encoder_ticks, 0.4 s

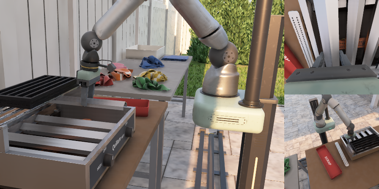R joints -21 37 8 100 -12 39 37, 535 243 123, 9 0 -100, 2 100 0, 50. Torso joints 574. Camera 111 1259 441, 20 -95 -26, -98 -21 3
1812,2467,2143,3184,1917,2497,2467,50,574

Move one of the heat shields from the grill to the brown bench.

1813,2463,2144,3183,1918,2502,2465,40,574
